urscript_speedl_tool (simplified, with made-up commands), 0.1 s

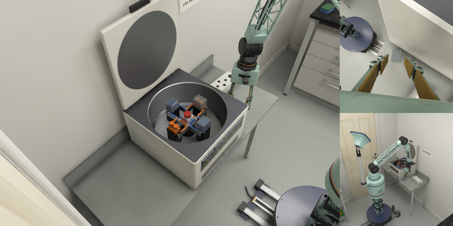R 290 1059 900, -8 97 -25, -95 0 31, 63. Base. Camera 1167, -5 77 64, 100 6 0

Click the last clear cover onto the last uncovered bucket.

speedl(in_tool([0.002, 0.000, 0.064, 0.02, 0.01, -0.04]), a=5)
rq_move(163)
set_base([0.000, 0.000, 0.00])
